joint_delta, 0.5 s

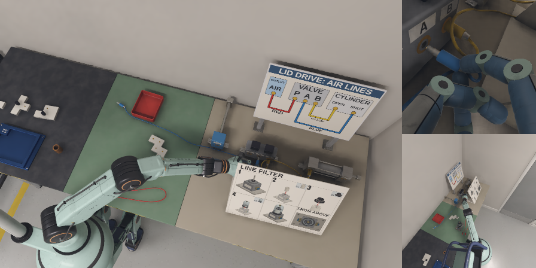R joints 51 49 73 44 -20 75, 437 -704 44, 33 -87 -36, -94 -27 -19, 18, tips 0 28 101, 9 -7 139, -10 -5 140. Torso joints 154. Base. Camera -14 -581 1408, 37 11 -92, 28 -96 0

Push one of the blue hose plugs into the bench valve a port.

R498507489515500486498t500500500i485499491m516498491 B500500500
